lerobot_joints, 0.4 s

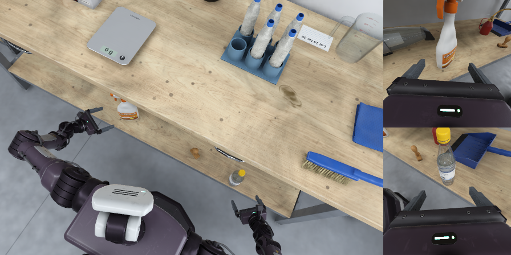R joints 14 85 -74 103 10 10 -123, 393 -336 151, 58 46 -67, 62 -78 0, 110. L joints 22 69 -93 61 48 30 -95, 443 477 130, 80 -43 -41, -47 -88 0, 110. Torso joints 372. Camera 76 -107 1508, 36 11 -93, 46 -89 7
{"right_j1.pos": 14.0, "right_j2.pos": 85.5, "right_j3.pos": -74.5, "right_j4.pos": 103.3, "right_j5.pos": 10.1, "right_j6.pos": 10.4, "right_j7.pos": -122.6, "right_grip.pos": 100, "left_j1.pos": 21.7, "left_j2.pos": 69.2, "left_j3.pos": -93.2, "left_j4.pos": 60.8, "left_j5.pos": 47.9, "left_j6.pos": 30.4, "left_j7.pos": -94.7, "left_grip.pos": 100, "t1.pos": 372.0}

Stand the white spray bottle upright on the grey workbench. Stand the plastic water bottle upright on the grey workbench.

{"right_j1.pos": 17.5, "right_j2.pos": 78.3, "right_j3.pos": -72.2, "right_j4.pos": 98.2, "right_j5.pos": 3.6, "right_j6.pos": 9.3, "right_j7.pos": -124.5, "right_grip.pos": 100, "left_j1.pos": 24.8, "left_j2.pos": 62.8, "left_j3.pos": -91.9, "left_j4.pos": 53.5, "left_j5.pos": 43.9, "left_j6.pos": 33.5, "left_j7.pos": -95.0, "left_grip.pos": 100, "t1.pos": 372.0}
